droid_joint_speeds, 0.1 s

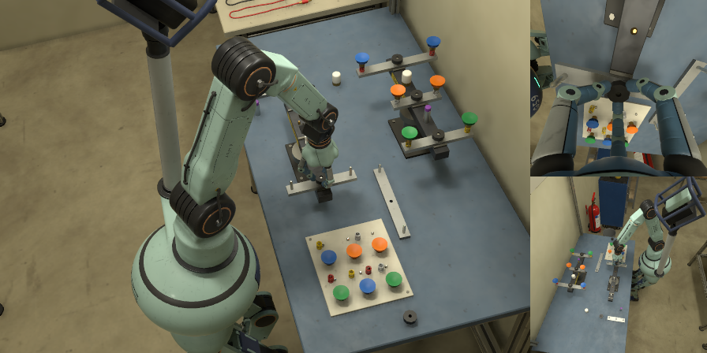R joints -25 13 132 -6 29 46, 303 148 119, 0 0 -100, 96 -28 0, 25, tips 0 -21 146, 18 10 146, -19 9 146. Torso joints 288. Base. Camera 23 -990 1597, 7 62 -78, 97 -23 -9

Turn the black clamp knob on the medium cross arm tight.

[0.00, 0.00, 0.00, -0.01, -0.01, 1.93, 0.93, 0.000, 0.000, 0.000, 0.000, 0.000, 0.000, 0.000, 0.000, 0.000, 0.000, 0.000, 0.000, 0.00]
